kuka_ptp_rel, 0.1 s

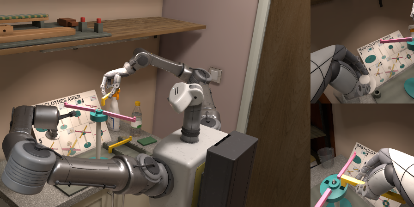R joints 92 75 -59 98 -72 62 -142, 584 -136 354, -8 43 -90, 95 30 6, 6, tips 17 39 134, 26 61 135, 6 60 135, -11 47 60. L joints 128 99 -117 120 -73 27 -150, 538 217 304, 21 -42 -88, -90 26 -34, 20, tips 15 -31 134, 26 -66 135, 7 -67 135, -11 -46 60. Torso joints 637. Base. Camera -482 1005 922, 53 -77 -36, -80 -59 8

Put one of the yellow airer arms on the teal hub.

R: PTP_REL {A1 -0.45, A2 -0.04, A3 -0.05, A4 0.41, A5 -0.40, A6 -0.47, A7 0.23}
R: GRIP(0.0)
L: GRIP(4.5)
